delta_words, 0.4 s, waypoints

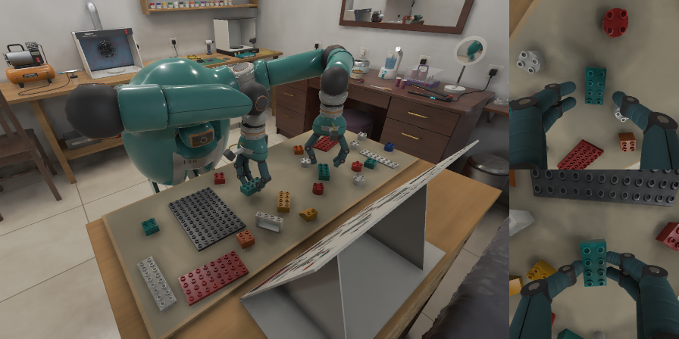R -13 426 569, -2 100 1, -67 -3 74, 26, tips 0 -21 145, 12 22 146, -12 22 146. L 206 421 671, 3 100 -1, -99 3 14, 48, tips 0 33 146, 12 -32 147, -12 -32 147. Base. Camera 1334, -1 56 83, 100 2 0

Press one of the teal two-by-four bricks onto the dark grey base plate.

R left 37 up 16 near 33 ccw 26 tipleft 1 close 16t500528487i500477491m500477491 L right 0t500500500i500500500m500500500 B500500500
